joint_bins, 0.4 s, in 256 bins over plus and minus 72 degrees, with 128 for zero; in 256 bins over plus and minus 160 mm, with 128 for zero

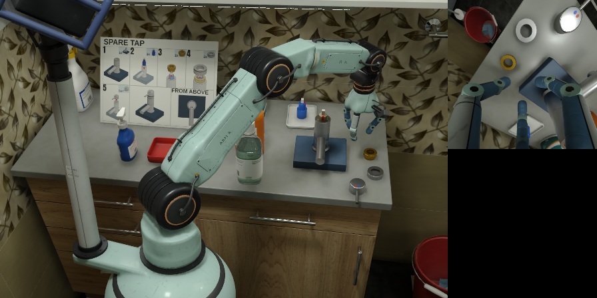R joints 38 41 61 6 70 -149, 486 -384 105, 1 0 -100, -33 94 -1, 48, tips 0 -31 147, 28 16 147, -28 16 147. Torso joints 236. Camera -781 -447 1069, 72 28 -64, 32 -94 -6

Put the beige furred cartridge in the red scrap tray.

122 107 146 127 130 162 60 128 131 127 125 126 127 131 126 127 128
